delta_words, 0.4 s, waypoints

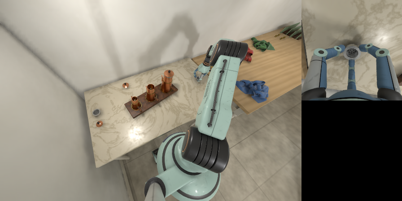R 433 676 644, -1 100 -1, -96 -1 -27, 40, tips 0 -27 146, 25 15 146, -24 14 146. Base. Camera 701, 0 86 51, 100 0 0

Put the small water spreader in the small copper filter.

R left 31 up 44 near 51 close 15t500510496i487493495m513493495 B500500500
